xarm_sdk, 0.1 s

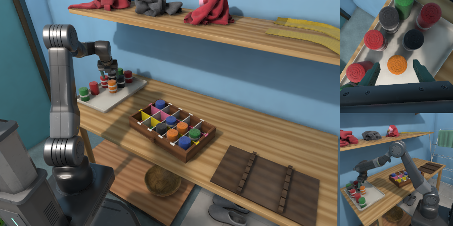R 695 112 115, 32 12 -94, 35 -94 0, 74. Base. Camera -441 -540 768, 78 19 -60, 24 -97 1
arm.set_servo_cartesian([694.5, 112.2, 115.4, 179.9, -20.1, 20.3])
arm.set_gripper_position(570)
base.move(0.0, 0.0, 0.0)

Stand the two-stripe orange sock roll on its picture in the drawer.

arm.set_servo_cartesian([694.8, 112.2, 111.2, 179.9, -20.1, 20.2])
base.move(0.0, -0.1, 0.0)
